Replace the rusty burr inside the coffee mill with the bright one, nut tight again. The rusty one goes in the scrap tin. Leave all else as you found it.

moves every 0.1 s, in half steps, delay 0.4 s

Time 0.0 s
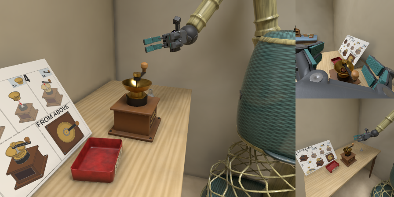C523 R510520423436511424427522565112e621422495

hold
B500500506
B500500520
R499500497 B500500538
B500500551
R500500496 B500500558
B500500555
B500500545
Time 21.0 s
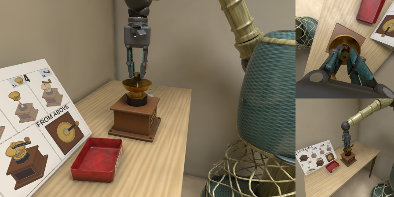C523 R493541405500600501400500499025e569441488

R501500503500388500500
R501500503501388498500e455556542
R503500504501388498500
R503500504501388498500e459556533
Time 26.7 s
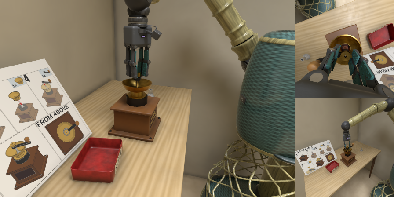C523 R493541405500600500425500434036e562448497

R500500500500536500500
hold
hold
hold
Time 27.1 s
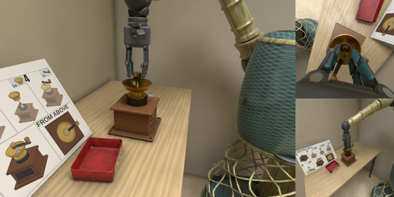C523 R493541405500600500401500512036e573439484

hold
R500500500502484501481
R500500500502464501500e480512526
R500500500500432500500
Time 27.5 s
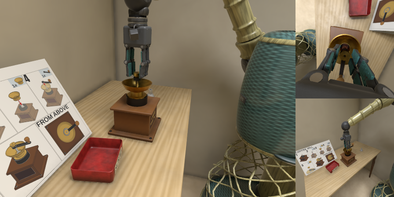C523 R493541405500600500407500537036e575438481

R502498501500404500500e455534560
R502498501500392500500
R502498501498388499500e448546564
R502498501498388499500e447550561
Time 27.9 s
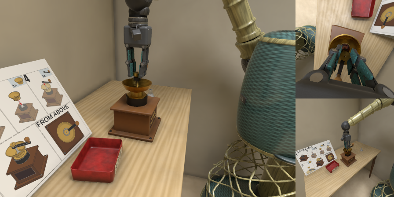C523 R493541405500600501403500525026e573439483

R502498501499390497500e449552553
R502498501501388498500e451552549
R502498501501388498500
R504498502501390498500e458554540
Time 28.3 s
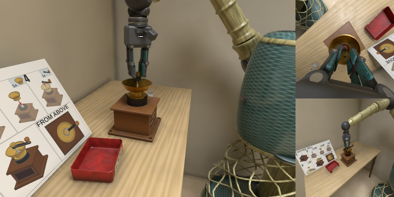C523 R493541405499600501413500451025e563447496

R504498502501388498500
R503498504501388498500e462556532
R503498504501390498500
R503498504501390498500e466554523
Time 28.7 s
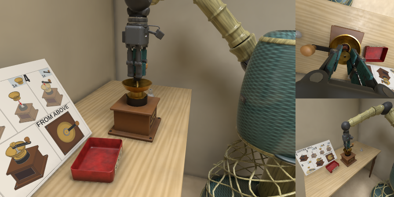C523 R493541405499600500477500403025e553457506

R503498504501390498500
R503498504501388498500e469552518
R503498504501388498500
R502498505500388500500e473548514
